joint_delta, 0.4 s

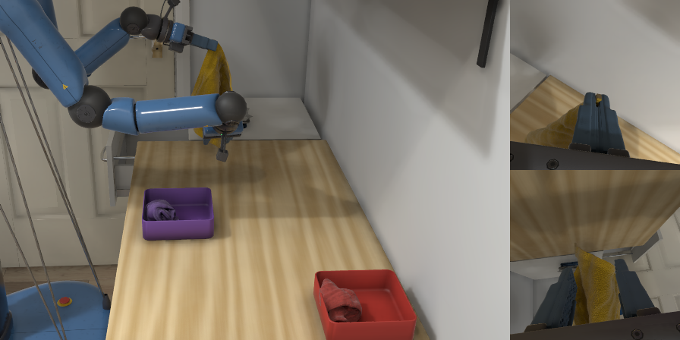R joints 4 25 72 50 -103 -92, 564 -81 944, -9 76 -64, -99 -13 0, 45. L joints -21 -2 131 -28 -63 -138, 565 126 1137, 95 8 -32, 19 -93 32, 3. Torso joints 736. Base. Camera 453 -1630 1590, 13 89 -43, 99 -12 3

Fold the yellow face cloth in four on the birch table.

L500500500501501499498 B500500500
